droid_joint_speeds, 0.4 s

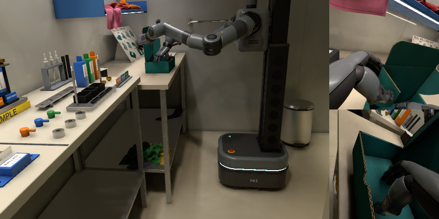R joints 46 33 -45 98 52 -67 10, 609 -8 819, -2 1 -100, 67 74 0, 57, tips 17 10 123, 27 84 125, 6 82 124, -16 83 121. L joints 48 54 -35 96 83 -42 53, 692 97 983, -1 -82 -57, -100 3 -4, 42, tips 17 -16 124, 26 -74 125, 6 -75 125, -15 -75 121. Torso joints 546. Base. Camera 263 1885 1187, 17 -93 -33, -98 -17 -5

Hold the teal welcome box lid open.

[0.00, 0.00, 0.00, 0.00, 0.00, 0.00, 0.00, 0.29, 0.000, 0.000, 0.000, 0.000, 0.000, 0.000, 0.000, 0.003, 0.000, 0.000, 0.000, 0.000, 0.04, -0.06, -0.05, -0.01, -0.10, 0.02, 0.09, 0.66, 0.000, 0.005, 0.000, -0.001, 0.016, 0.000, 0.000, 0.017, 0.000, 0.001, 0.014, 0.000, 0.000, 0.000, 0.000, 0.000]
